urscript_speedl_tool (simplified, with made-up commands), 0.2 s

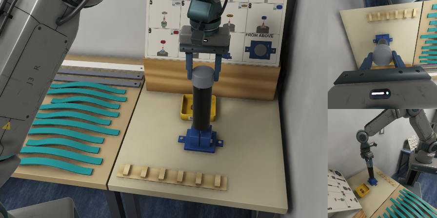R 73 512 673, -1 100 -7, -98 1 18, 55. Base. Camera 762, -3 68 73, 100 5 0

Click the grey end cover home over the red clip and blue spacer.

speedl(in_tool([0.015, -0.002, 0.013, 0.00, -0.15, 0.00]), a=5)
rq_move(150)
set_base([0.000, 0.000, 0.00])
